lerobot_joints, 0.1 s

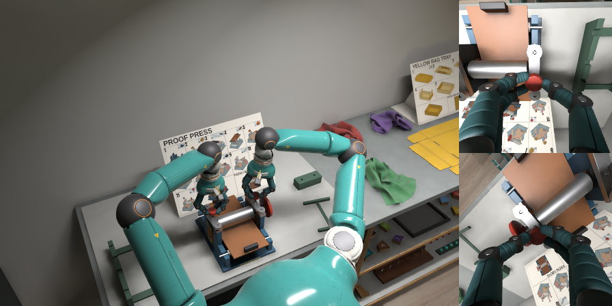R joints 128 79 -64 115 -63 100 -156, 425 -180 190, 5 8 -100, 68 72 9, 17, tips 0 -16 144, 12 15 145, -12 21 147. L joints 155 43 -99 90 -50 84 151, 450 -17 185, 0 1 -100, 18 98 0, 18, tips 0 18 144, 12 -17 146, -12 -18 146. Torso joints 376. Base. Camera -372 443 1177, 65 -42 -63, -54 -84 0
{"right_j1.pos": 127.6, "right_j2.pos": 78.8, "right_j3.pos": -64.3, "right_j4.pos": 115.1, "right_j5.pos": -63.0, "right_j6.pos": 99.7, "right_j7.pos": -156.4, "right_grip.pos": 14, "right_thumb_x.pos": 0.0, "right_thumb_y.pos": -16.5, "right_thumb_z.pos": 143.9, "right_index_x.pos": 11.5, "right_index_y.pos": 14.9, "right_index_z.pos": 145.5, "right_middle_x.pos": -11.5, "right_middle_y.pos": 20.9, "right_middle_z.pos": 146.9, "left_j1.pos": 155.3, "left_j2.pos": 42.5, "left_j3.pos": -99.5, "left_j4.pos": 89.5, "left_j5.pos": -49.8, "left_j6.pos": 84.0, "left_j7.pos": 151.2, "left_grip.pos": 15, "left_thumb_x.pos": 0.0, "left_thumb_y.pos": 17.7, "left_thumb_z.pos": 144.5, "left_index_x.pos": 11.5, "left_index_y.pos": -17.5, "left_index_z.pos": 145.9, "left_middle_x.pos": -11.5, "left_middle_y.pos": -18.0, "left_middle_z.pos": 145.9, "t1.pos": 376.5, "forward.pos": 0.0, "left.pos": 0.0, "turn_left.pos": 0.0}

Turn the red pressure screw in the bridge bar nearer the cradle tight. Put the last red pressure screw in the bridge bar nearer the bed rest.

{"right_j1.pos": 127.0, "right_j2.pos": 79.0, "right_j3.pos": -64.4, "right_j4.pos": 115.7, "right_j5.pos": -63.4, "right_j6.pos": 99.1, "right_j7.pos": -156.3, "right_grip.pos": 2, "right_thumb_x.pos": 0.0, "right_thumb_y.pos": 0.3, "right_thumb_z.pos": 137.1, "right_index_x.pos": 11.5, "right_index_y.pos": 3.0, "right_index_z.pos": 141.2, "right_middle_x.pos": -11.5, "right_middle_y.pos": 4.2, "right_middle_z.pos": 141.4, "left_j1.pos": 155.3, "left_j2.pos": 42.4, "left_j3.pos": -99.5, "left_j4.pos": 89.4, "left_j5.pos": -49.8, "left_j6.pos": 84.1, "left_j7.pos": 151.1, "left_grip.pos": 3, "left_thumb_x.pos": 0.0, "left_thumb_y.pos": -9.1, "left_thumb_z.pos": 130.6, "left_index_x.pos": 11.5, "left_index_y.pos": 4.3, "left_index_z.pos": 136.9, "left_middle_x.pos": -11.5, "left_middle_y.pos": 3.8, "left_middle_z.pos": 136.9, "t1.pos": 376.4, "forward.pos": 0.1, "left.pos": 0.0, "turn_left.pos": 0.0}
